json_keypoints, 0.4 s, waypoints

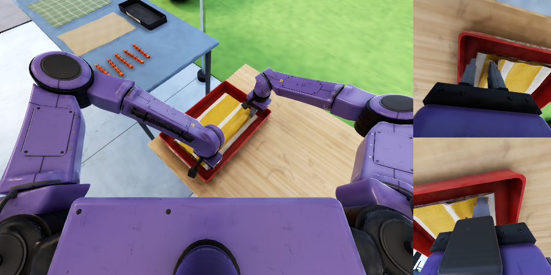R 551 -227 26, 0 -1 -100, -67 -74 1, 0. L 292 -2 59, 0 0 -100, 67 74 0, 29. Base. Head 0 64. Camera 111 0 662, 44 0 -90, 0 -100 0
{"right": {"points": [551.6, -226.1, 145.9, 557.9, -219.3, 25.9, 544.4, -234.1, 26.0]}, "left": {"points": [292.8, -3.0, 178.6, 308.7, 15.6, 58.6, 275.7, -20.5, 58.6]}, "base": [0.0, 0.0, 0.000], "head": [-0.001, 1.120]}

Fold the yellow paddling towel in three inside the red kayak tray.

{"right": {"points": [551.9, -226.9, 142.6, 558.1, -220.2, 22.6, 544.5, -235.1, 22.7]}, "left": {"points": [304.8, -3.8, 182.8, 323.0, 17.5, 62.8, 285.2, -23.9, 62.8]}, "base": [0.1, 0.0, 0.000], "head": [0.000, 1.118]}
